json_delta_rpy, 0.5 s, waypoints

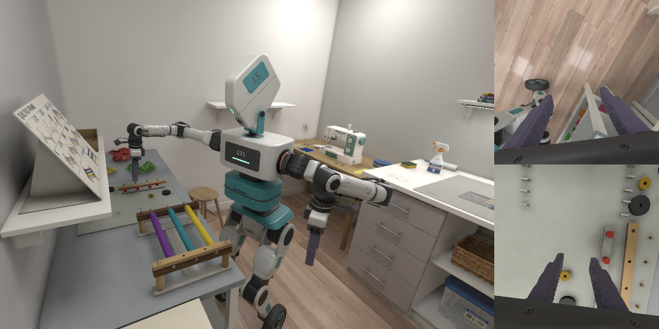R 373 -543 136, 8 -5 -100, -41 -91 1, 44. L 301 451 173, 0 0 -100, 97 26 0, 80. Base. Camera 965 675 709, -74 -58 -35, -63 77 7

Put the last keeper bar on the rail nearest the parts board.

{"right": {"position": {"x": -61.3, "y": -128.4, "z": -78.1}, "rotation": {"roll": 2.6, "pitch": 4.3, "yaw": 6.4}}, "left": {"position": {"x": -0.1, "y": 0.0, "z": 0.0}}, "base": {"forward": -0.2, "left": 0.0, "turn_left": 0.0}}
